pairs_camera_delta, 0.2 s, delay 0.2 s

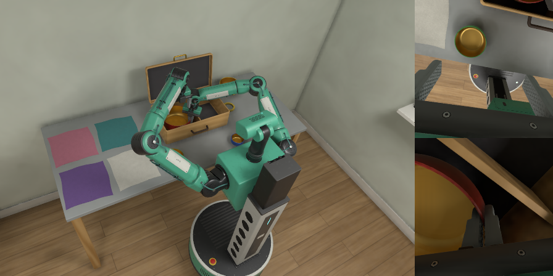R -108 -110 1977, -15 65 75, 96 29 -6, 4. L -151 -153 1612, -10 66 75, 86 -32 40, 110. Base. Camera 2293, 11 -66 -75

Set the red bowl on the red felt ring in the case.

R: position x=-1 y=+0 z=+1 rotation rx=+0.0 ry=+0.1 rz=-0.1 grip=+15 | L: position x=+0 y=+0 z=+0 rotation rx=+0.0 ry=-0.1 rz=+0.1
